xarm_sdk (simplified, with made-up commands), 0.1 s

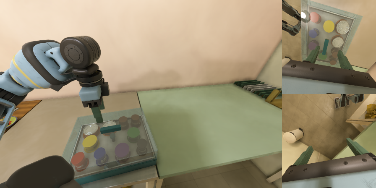R 340 -369 337, 0 0 -100, 0 100 0, 110. L 376 308 200, 0 0 -100, 73 68 0, 60. Base. Head 30 32. Camera 211 44 452, 74 42 -53, 49 -87 0
right.set_servo_cartesian([339.6, -369.0, 336.6, 179.9, 0.0, -180.0])
right.set_gripper_position(850)
left.set_servo_cartesian([376.4, 307.7, 199.6, 179.8, 0.1, 132.7])
left.set_gripper_position(460)
base.move(0.0, 0.0, 0.0)
head.move(29.5, 32.2)

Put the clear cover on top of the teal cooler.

right.set_servo_cartesian([339.6, -368.7, 336.8, 179.9, 0.0, -180.0])
left.set_servo_cartesian([370.0, 327.1, 209.6, 179.8, 0.0, 132.7])
base.move(0.0, 0.1, 0.0)
